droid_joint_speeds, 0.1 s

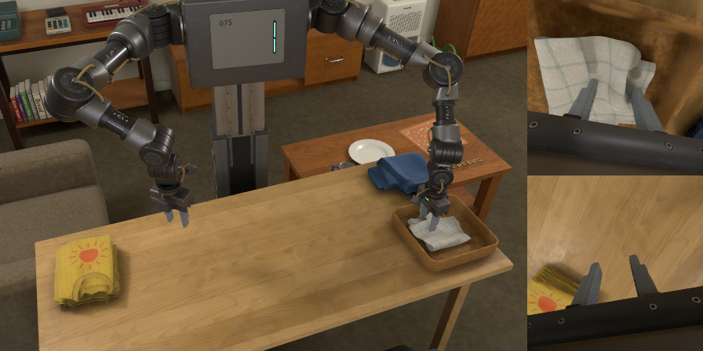R joints 91 38 -125 113 -55 -8 18, 426 -266 982, -5 7 -100, 61 80 2, 40. L joints 63 55 -116 70 -37 -1 27, 434 532 818, 3 0 -100, -99 -13 -3, 48. Torso joints 923. Base. Camera 1520 -247 2037, -75 16 -64, 21 98 0

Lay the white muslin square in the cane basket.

[0.00, 0.00, 0.00, 0.00, 0.00, 0.00, 0.00, 0.63, -0.02, 0.05, 0.01, 0.10, 0.02, -0.06, 0.01, 0.56, 0.000, 0.000, 0.000, 0.00]
